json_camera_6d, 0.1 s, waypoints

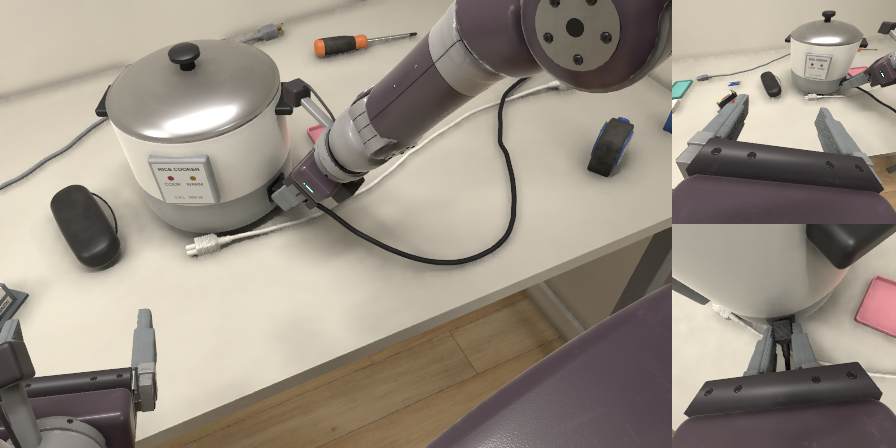R -60 -44 766, -50 27 82, 52 -66 54, 25. L -219 95 488, -25 -47 84, 97 -5 26, 94. Camera 589, -6 -67 -74
{"right": {"position": [-0.060, -0.044, 0.766], "rotation": [-0.690, -0.698, -0.189, 0.521, -0.661, 0.539], "gripper": 0.025}, "left": {"position": [-0.219, 0.095, 0.488], "rotation": [0.082, -0.879, -0.470, 0.965, -0.047, 0.257], "gripper": 0.094}}

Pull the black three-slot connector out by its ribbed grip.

{"right": {"position": [-0.060, -0.044, 0.765], "rotation": [-0.682, -0.707, -0.184, 0.529, -0.652, 0.543], "gripper": 0.000}, "left": {"position": [-0.218, 0.095, 0.488], "rotation": [0.083, -0.878, -0.471, 0.965, -0.047, 0.257], "gripper": 0.094}}
